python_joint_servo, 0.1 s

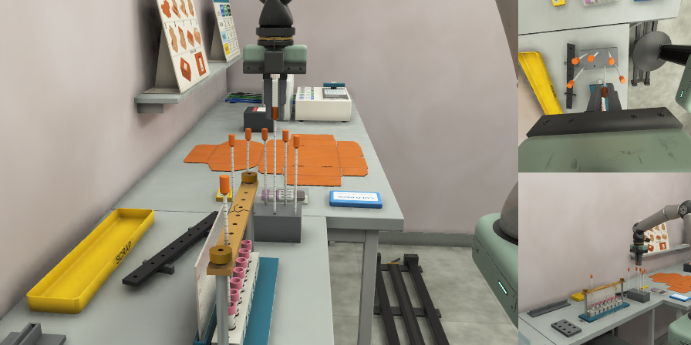R joints 17 15 10 98 -3 68 -96, 514 -72 255, 0 0 -100, -100 0 0, 11. Torso joints 533. Camera 451 895 442, 9 -95 -30, -100 -9 0
arm.servo_j([0.295, 0.260, 0.176, 1.707, -0.050, 1.179, -1.673])
arm.gripper.move(0.011)
torso.move(0.533)

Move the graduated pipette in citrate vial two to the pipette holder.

arm.servo_j([0.294, 0.279, 0.174, 1.748, -0.054, 1.120, -1.669])
arm.gripper.move(0.008)
